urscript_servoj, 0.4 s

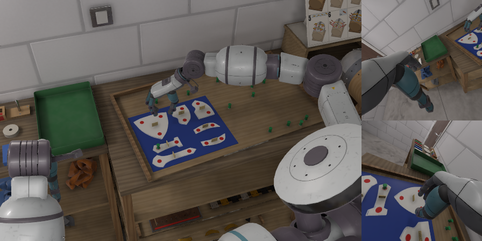R joints 138 23 -103 79 110 -46 -12, 864 83 83, 1 2 -100, 46 89 3, 37, tips 21 27 154, 34 86 155, 9 84 155. L joints 44 86 33 111 88 -95 19, 561 562 310, 0 0 -100, -100 0 0, 119, tips 21 14 152, 30 -130 154, 6 -130 154. Torso joints 294. Base. Camera -179 544 1221, 61 -32 -72, -45 -89 1
servoj([2.4039, 0.4091, -1.8004, 1.3839, 1.9237, -0.8078, -0.2084]) # right
rq_move(175) # right
set_thumb([0.021, 0.027, 0.154]) # right
set_index([0.034, 0.086, 0.155]) # right
set_middle([0.009, 0.084, 0.155]) # right
servoj([0.7643, 1.5019, 0.5795, 1.9332, 1.5414, -1.6654, 0.3253]) # left
rq_move(0) # left
set_thumb([0.021, 0.014, 0.152]) # left
set_index([0.030, -0.130, 0.154]) # left
set_middle([0.006, -0.130, 0.154]) # left
set_torso([0.294])
set_base([0.000, 0.000, 0.0000])

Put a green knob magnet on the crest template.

servoj([2.3943, 0.3644, -1.8125, 1.2462, 1.9314, -0.8042, -0.2066]) # right
rq_move(207) # right
set_thumb([0.021, 0.035, 0.153]) # right
set_index([0.034, 0.078, 0.155]) # right
set_middle([0.009, 0.079, 0.154]) # right
servoj([0.7649, 1.5035, 0.5798, 1.9319, 1.5430, -1.6650, 0.3252]) # left
